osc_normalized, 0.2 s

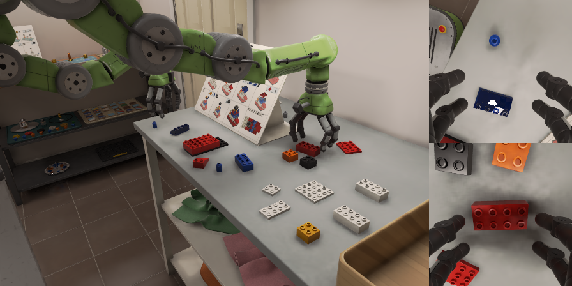R 668 -301 31, 0 0 -100, 6 100 0, 77, tips 18 -46 146, 18 46 147, -18 46 146, -18 -46 146. L 500 182 75, 0 0 -100, 95 31 0, 78, tips 19 47 146, 18 -47 147, -18 -47 146, -18 47 147. Base. Camera -128 -745 469, 61 66 -44, 71 -70 -7

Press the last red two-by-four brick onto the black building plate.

[-0.002, 0.000, -0.048, 0.000, 0.000, 0.000, -0.18, 0.000, 0.016, 0.000, 0.000, -0.018, 0.000, 0.000, -0.021, -0.005, 0.000, 0.021, -0.005, 0.000, 0.000, 0.000, 0.000, 0.000, 0.000, -0.23, 0.000, 0.000, 0.000, 0.000, 0.000, 0.000, 0.000, 0.000, 0.000, 0.000, 0.000, 0.000, 0.000, 0.000, 0.000]
